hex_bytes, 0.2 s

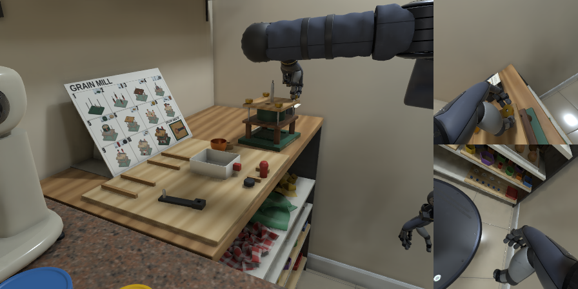R 780 820 1004, 24 93 -28, -61 37 70, 60, tips 15 9 125, 21 84 126, 4 85 125, -12 85 122, -28 87 109. L 288 238 1151, -1 100 -1, -46 -1 -89, 24, tips 16 -27 124, 24 -65 125, 6 -67 125, -10 -42 56, -22 -42 51. Camera 1308, 0 35 94, 100 1 0

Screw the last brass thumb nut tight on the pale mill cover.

8008008008008008005FA8008008008008008008008008008008008008008008008058017F97EE809439C41800800800800800800800800800800800800800800800
